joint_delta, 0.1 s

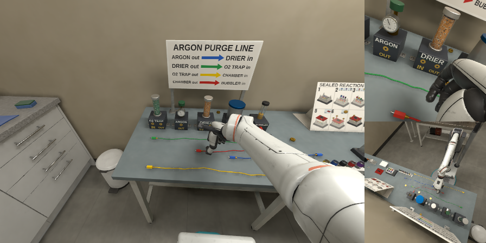R joints 0 -21 135 2 31 0, 507 57 916, 5 24 -97, 98 -18 1, 24, tips 24 35 154, 24 98 156, 9 62 105, -14 57 94, -31 55 85. Torso joints 362. Base. Camera 26 161 1441, 79 4 -62, 6 -100 0

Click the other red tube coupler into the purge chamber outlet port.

R494509517613490362499t500500500i500500500m500500499r500500500l500500500 B500500500
